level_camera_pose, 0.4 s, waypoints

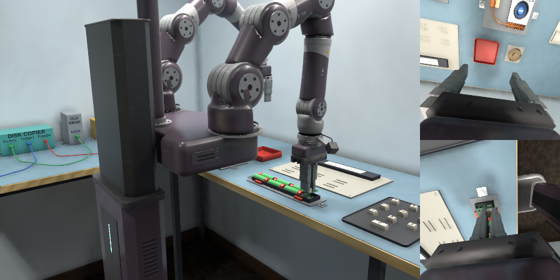R 268 387 987, 0 100 1, -82 0 -58, 11. L 186 195 1453, 0 100 0, -56 0 83, 94. Base. Camera 431, -1 24 97, 100 3 0
R567597497500600501418500442011 L547549613500600500444500583094 B500500500

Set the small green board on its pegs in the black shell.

R567600497500600501418500442008
